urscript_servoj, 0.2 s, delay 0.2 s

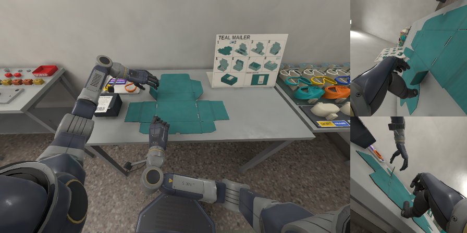R joints -18 23 -68 97 -62 -88 59, 417 108 43, 75 -13 -65, 65 24 72, 28, tips 16 17 106, 16 76 107, 6 44 75, -10 40 66, -21 39 60. L joints 34 69 -44 43 97 -84 -103, 655 219 78, 42 -29 -86, 10 96 -28, 68, tips 15 -7 125, 21 -88 126, 4 -92 125, -13 -93 122, -27 -85 110. Torso joints 412. Base. Head 7 51. Camera 109 11 518, 63 7 -78, 11 -99 0
servoj([-0.3083, 0.4042, -1.1787, 1.6956, -1.0908, -1.5396, 1.0310]) # right
rq_move(181) # right
set_thumb([0.016, 0.017, 0.106]) # right
set_index([0.016, 0.076, 0.107]) # right
set_middle([0.006, 0.044, 0.075]) # right
set_ring([-0.010, 0.040, 0.066]) # right
set_little([-0.021, 0.039, 0.060]) # right
servoj([0.5926, 1.1995, -0.7667, 0.7572, 1.7014, -1.4708, -1.7982]) # left
rq_move(75) # left
set_thumb([0.015, -0.007, 0.125]) # left
set_index([0.021, -0.088, 0.126]) # left
set_middle([0.004, -0.092, 0.125]) # left
set_ring([-0.013, -0.093, 0.122]) # left
set_little([-0.027, -0.085, 0.110]) # left
set_torso([0.412])
set_base([0.000, 0.000, 0.0000])
set_head([0.1148, 0.8856])

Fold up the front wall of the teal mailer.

servoj([-0.2903, 0.4049, -1.2079, 1.6798, -1.0893, -1.5405, 1.0571]) # right
rq_move(180) # right
set_middle([0.006, 0.043, 0.075]) # right
servoj([0.5811, 1.1640, -0.7691, 0.7457, 1.6880, -1.4462, -1.8313]) # left
rq_move(167) # left
set_thumb([0.015, -0.024, 0.125]) # left
set_index([0.021, -0.069, 0.126]) # left
set_middle([0.004, -0.072, 0.126]) # left
set_ring([-0.013, -0.073, 0.122]) # left
set_little([-0.027, -0.068, 0.109]) # left
set_base([0.000, 0.000, 0.0002])
